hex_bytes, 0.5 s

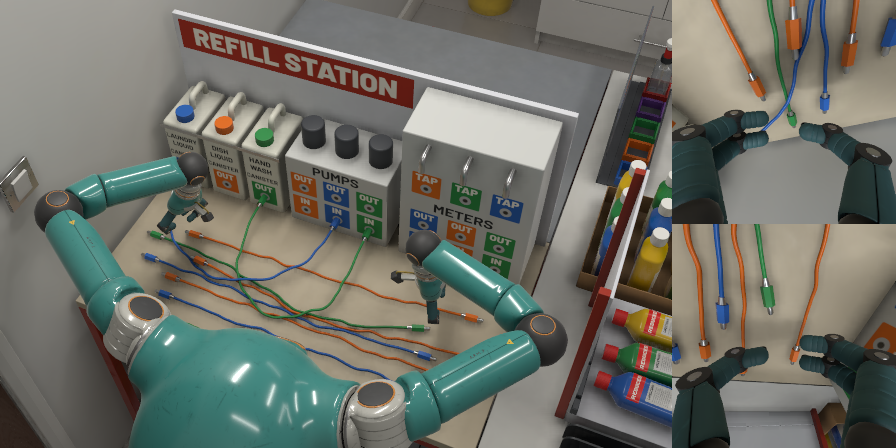R 168 1536 1037, 17 98 8, 12 -10 99, 30, tips 0 -24 129, 12 23 130, -12 23 130. L -431 1534 1289, -30 94 14, -64 -9 -76, 29, tips 0 24 129, 12 -23 131, -12 -23 130. Base. Camera 1623, -3 77 64, 100 3 0

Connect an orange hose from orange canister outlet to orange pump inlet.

51888A9FC91A71FADDC3280080080080080080080080080087565B92F87792C45FC3D800800800800800800800800800800800800
